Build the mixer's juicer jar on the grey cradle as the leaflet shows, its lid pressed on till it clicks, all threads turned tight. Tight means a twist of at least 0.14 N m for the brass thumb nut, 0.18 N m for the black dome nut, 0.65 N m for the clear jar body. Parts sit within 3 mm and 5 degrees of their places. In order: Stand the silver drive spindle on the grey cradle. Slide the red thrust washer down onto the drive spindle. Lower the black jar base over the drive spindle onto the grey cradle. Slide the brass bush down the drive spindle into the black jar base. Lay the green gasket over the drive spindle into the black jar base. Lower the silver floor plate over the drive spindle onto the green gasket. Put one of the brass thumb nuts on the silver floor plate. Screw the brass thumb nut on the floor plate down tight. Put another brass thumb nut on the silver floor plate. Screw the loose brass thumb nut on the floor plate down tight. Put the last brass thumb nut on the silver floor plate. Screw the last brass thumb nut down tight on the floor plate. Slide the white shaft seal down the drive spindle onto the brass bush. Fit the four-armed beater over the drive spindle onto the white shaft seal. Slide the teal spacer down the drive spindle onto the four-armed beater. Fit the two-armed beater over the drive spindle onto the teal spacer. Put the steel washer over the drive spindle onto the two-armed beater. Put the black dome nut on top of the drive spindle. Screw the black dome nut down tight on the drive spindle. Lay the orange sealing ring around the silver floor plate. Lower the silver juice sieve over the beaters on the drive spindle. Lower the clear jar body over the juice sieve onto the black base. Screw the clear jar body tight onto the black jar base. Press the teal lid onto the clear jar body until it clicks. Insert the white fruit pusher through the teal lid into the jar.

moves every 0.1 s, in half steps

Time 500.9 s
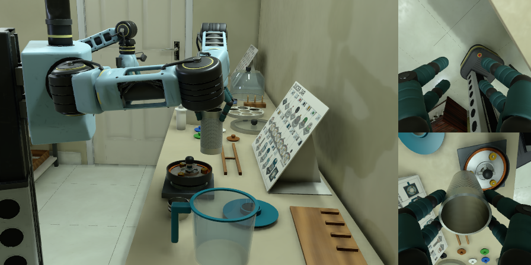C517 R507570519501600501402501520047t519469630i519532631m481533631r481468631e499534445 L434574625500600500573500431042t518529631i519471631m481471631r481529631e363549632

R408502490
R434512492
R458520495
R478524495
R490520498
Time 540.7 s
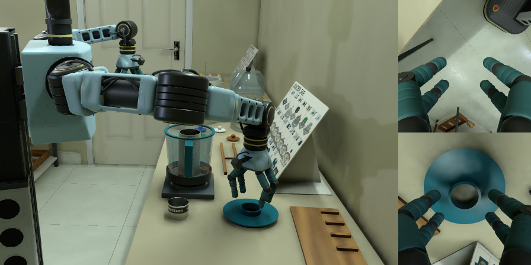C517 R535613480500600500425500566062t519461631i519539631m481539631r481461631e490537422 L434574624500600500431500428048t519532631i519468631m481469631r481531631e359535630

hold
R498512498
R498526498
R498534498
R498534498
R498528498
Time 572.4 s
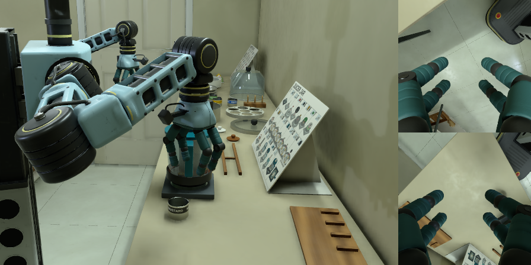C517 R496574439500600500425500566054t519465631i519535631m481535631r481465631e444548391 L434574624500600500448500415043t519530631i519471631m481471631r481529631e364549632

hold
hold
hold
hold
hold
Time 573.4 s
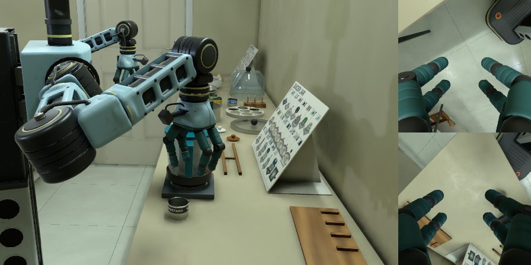C517 R496574439500600500425500566054t519465631i519535631m481535631r481465631e444548391 L434574624500600500448500415043t519530631i519471631m481471631r481529631e364549632

done
